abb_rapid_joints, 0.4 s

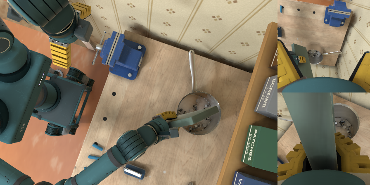R joints 15 80 79 75 80 -51 21, 730 113 1163, 53 55 -64, 67 -74 -7, 3. L joints 57 10 88 84 -28 105 26, 420 211 1446, 1 0 -100, 0 100 0, 87. Torso joints 202. Camera 618 101 1985, -3 7 -100, 94 34 -1
T_ROB_R: MoveAbsJ [15.2,79.9,79.5,74.9,80.1,-50.8,20.6], vmax, fine, tool0;
T_ROB_R: g_MoveTo 3.1;
T_ROB_L: MoveAbsJ [57.5,10.1,88.0,83.9,-28.1,104.6,26.1], vmax, fine, tool0;
T_ROB_L: g_MoveTo 87.1;
Set_torso [201.9];

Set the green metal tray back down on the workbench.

T_ROB_R: MoveAbsJ [20.0,74.9,78.7,89.1,82.6,-59.0,12.7], vmax, fine, tool0;
T_ROB_R: g_MoveTo 0.0;
T_ROB_L: MoveAbsJ [57.3,10.1,87.8,84.0,-28.2,104.7,26.2], vmax, fine, tool0;
T_ROB_L: g_MoveTo 87.2;
